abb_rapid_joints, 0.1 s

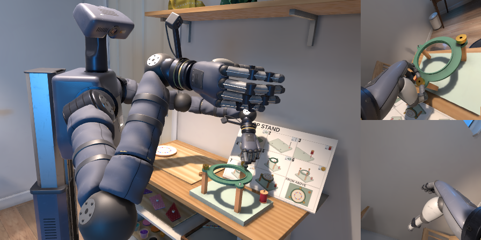R joints 33 65 14 142 14 -108 135, 428 -469 555, 99 -14 0, -13 -99 -7, 96, tips 15 -12 123, 21 106 124, 4 106 125, -13 107 122, -28 104 102. L joints 75 21 -78 56 109 -73 -70, 615 68 131, 0 0 -100, 14 99 0, 10, tips 18 -29 106, 18 -64 108, 7 -45 63, -10 -42 56, -22 -42 51. Torso joints 717. Base. Camera 227 -932 600, 11 96 -26, 99 -10 4
T_ROB_R: MoveAbsJ [33.3,65.5,14.4,141.7,14.2,-108.1,135.0], vmax, fine, tool0;
T_ROB_R: g_MoveTo 96.0;
T_ROB_R: Set_thumb [14.9,-12.0,123.1];
T_ROB_R: Set_index [21.1,105.7,124.2];
T_ROB_R: Set_middle [3.9,106.3,125.3];
T_ROB_R: Set_ring [-12.5,106.7,121.6];
T_ROB_R: Set_little [-28.2,104.4,102.2];
T_ROB_L: MoveAbsJ [75.3,21.0,-77.6,55.9,109.3,-73.4,-70.3], vmax, fine, tool0;
T_ROB_L: g_MoveTo 10.4;
T_ROB_L: Set_thumb [17.9,-29.1,106.3];
T_ROB_L: Set_index [18.0,-63.9,107.9];
T_ROB_L: Set_middle [6.7,-45.1,62.7];
T_ROB_L: Set_ring [-10.1,-42.1,56.2];
T_ROB_L: Set_little [-21.8,-42.2,51.2];
Set_torso [717.2];
Set_base [0.0,0.0,0.0];

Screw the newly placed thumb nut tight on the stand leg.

T_ROB_R: MoveAbsJ [33.5,65.5,14.3,141.7,14.2,-108.2,135.0], vmax, fine, tool0;
T_ROB_L: MoveAbsJ [76.1,16.5,-76.8,47.5,110.7,-81.4,-82.4], vmax, fine, tool0;
T_ROB_L: g_MoveTo 0.0;
T_ROB_L: Set_thumb [18.2,-36.4,102.8];
T_ROB_L: Set_index [19.7,-53.6,103.3];
T_ROB_L: Set_middle [6.7,-45.1,62.6];
T_ROB_L: Set_ring [-10.1,-42.6,55.7];
T_ROB_L: Set_little [-21.3,-41.8,51.5];
